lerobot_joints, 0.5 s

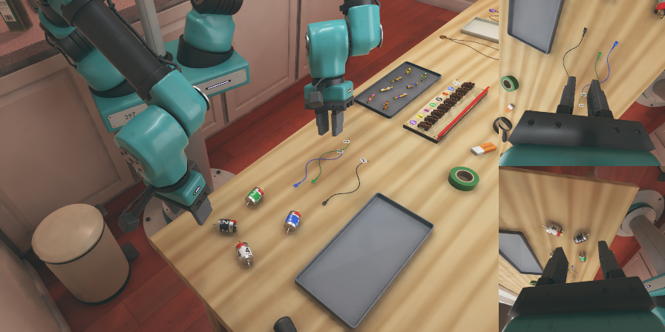R joints -10 44 98 -16 42 81, 649 -154 892, -1 16 -99, -86 -51 -8, 52. L joints 6 34 111 137 -14 -32, 597 211 885, 38 -11 -92, -82 -49 -28, 22. Camera 1091 -230 1445, -63 29 -72, 48 88 -6
{"right_j1.pos": -10.4, "right_j2.pos": 43.7, "right_j3.pos": 98.0, "right_j4.pos": -15.5, "right_j5.pos": 41.9, "right_j6.pos": 81.4, "right_grip.pos": 55, "left_j1.pos": 6.4, "left_j2.pos": 34.5, "left_j3.pos": 111.0, "left_j4.pos": 137.1, "left_j5.pos": -13.9, "left_j6.pos": -32.1, "left_grip.pos": 24}

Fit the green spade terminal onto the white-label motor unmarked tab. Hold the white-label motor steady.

{"right_j1.pos": -14.0, "right_j2.pos": 47.2, "right_j3.pos": 101.0, "right_j4.pos": -34.6, "right_j5.pos": 39.3, "right_j6.pos": 83.0, "right_grip.pos": 55, "left_j1.pos": 4.4, "left_j2.pos": 39.6, "left_j3.pos": 105.8, "left_j4.pos": 140.3, "left_j5.pos": -24.9, "left_j6.pos": -36.2, "left_grip.pos": 24}
